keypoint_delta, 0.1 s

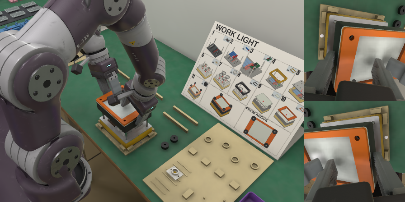R -60 612 626, -26 91 31, 61 41 -68, 62. L -128 613 702, 29 91 -31, 61 -42 -68, 63. Base. Camera 1543, 0 67 74, 100 0 0

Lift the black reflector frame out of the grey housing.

R510478512498498499492497506 L512478508499498499506497491 B500500500
